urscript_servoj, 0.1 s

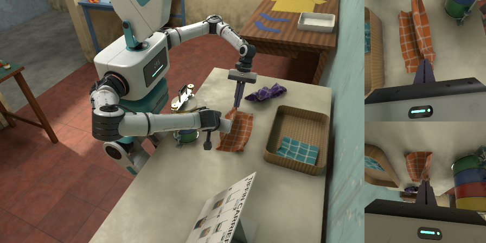R joints 118 47 -127 103 -31 44 114, 464 -80 133, 2 70 -71, -100 3 0, 2. L joints 95 53 -100 98 113 -67 -53, 474 167 64, -1 -44 -90, -100 3 0, 2. Torso joints 287. Base. Camera 661 -837 855, -33 67 -66, 92 39 -6
servoj([2.0678, 0.8257, -2.2187, 1.7991, -0.5466, 0.7619, 1.9904]) # right
rq_move(251) # right
servoj([1.6611, 0.9261, -1.7408, 1.7144, 1.9731, -1.1659, -0.9172]) # left
rq_move(251) # left
set_torso([0.287])
set_base([0.000, 0.000, 0.0000])

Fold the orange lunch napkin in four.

servoj([2.0322, 0.8003, -2.2223, 1.7639, -0.5328, 0.7454, 1.9572]) # right
rq_move(254) # right
servoj([1.6811, 0.8922, -1.7957, 1.6818, 1.9623, -1.1403, -0.9255]) # left
rq_move(255) # left
set_torso([0.286])
set_base([0.000, 0.000, -0.0003])
